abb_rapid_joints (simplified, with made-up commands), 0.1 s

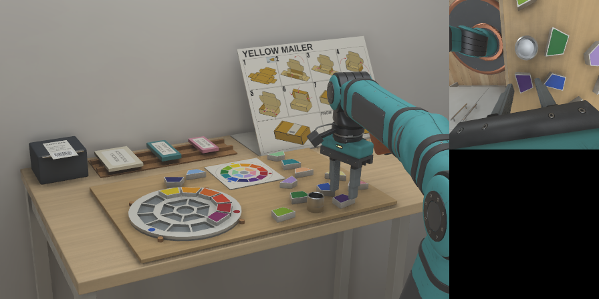R joints -3 -29 123 0 87 59, 358 15 49, 0 0 -100, 83 56 0, 44. Camera -981 401 667, 93 -8 -36, -9 -100 0
MoveAbsJ [-2.7,-29.5,122.8,0.1,86.6,59.0], v10, fine, tool0;
g_MoveTo 43.8;

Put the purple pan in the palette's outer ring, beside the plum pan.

MoveAbsJ [-2.8,-29.4,123.2,0.1,86.2,59.0], v20, fine, tool0;
